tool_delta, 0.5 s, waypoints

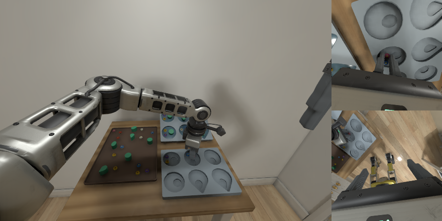R 258 96 120, 0 100 0, 90 0 -44, 110. L 111 409 360, 0 100 0, -40 0 -92, 14. Base. Camera 430, 0 49 87, 100 0 0

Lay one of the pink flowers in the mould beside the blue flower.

R500500500 L500500496500500500504 B500500500
